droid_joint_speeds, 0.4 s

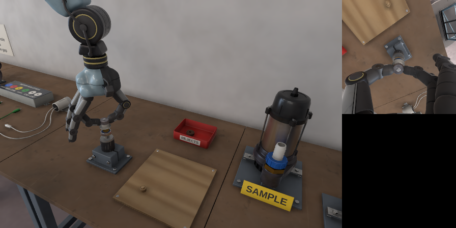R joints -37 34 -59 135 50 38 150, 492 -101 906, -1 0 -100, -85 52 0, 19, tips 0 -24 158, 30 95 176, 0 18 160, -30 95 176. Torso joints 488. Camera 83 -557 1274, 76 42 -50, 50 -87 3

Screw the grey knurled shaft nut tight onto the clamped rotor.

[-0.04, 0.03, -0.05, -0.01, 0.03, 0.04, 0.20, 0.98, 0.000, 0.000, 0.000, 0.000, 0.000, 0.000, 0.000, 0.000, 0.000, 0.000, 0.000, 0.000, 0.000]
